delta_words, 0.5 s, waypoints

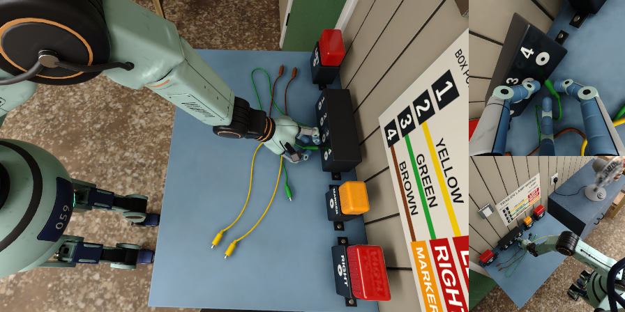R 201 605 290, 82 57 3, -57 82 -3, 26, tips 0 -21 147, 18 10 147, -18 11 147. Base. Camera 628, 0 92 39, 100 0 0

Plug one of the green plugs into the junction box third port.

R right 2 down 8 away 1 tipaway 0 close 20t500508496i489494495m510494495
